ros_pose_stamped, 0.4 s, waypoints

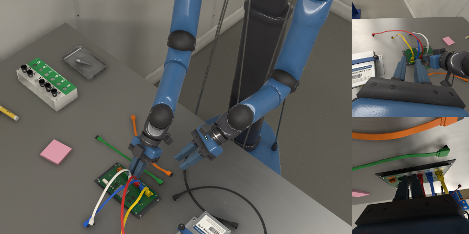R 671 -58 35, 56 -9 -82, 16 99 1, 13. L 631 93 180, 68 -46 -58, -56 -83 0, 25. Camera 1510 569 1589, -55 -32 -77, -54 84 4
right_pose: {position: {x: 0.6712, y: -0.0582, z: 0.0351}, orientation: {x: 0.080, y: 0.951, z: -0.020, w: 0.298}}
right_gripper: {position: 0.0129}
left_pose: {position: {x: 0.6306, y: 0.0928, z: 0.1796}, orientation: {x: 0.849, y: -0.261, z: 0.439, w: 0.135}}
left_gripper: {position: 0.0249}

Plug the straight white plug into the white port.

right_pose: {position: {x: 0.6598, y: -0.0564, z: 0.0469}, orientation: {x: 0.080, y: 0.951, z: -0.020, w: 0.297}}
right_gripper: {position: 0.0279}
left_pose: {position: {x: 0.6307, y: 0.0927, z: 0.1791}, orientation: {x: 0.849, y: -0.261, z: 0.439, w: 0.135}}
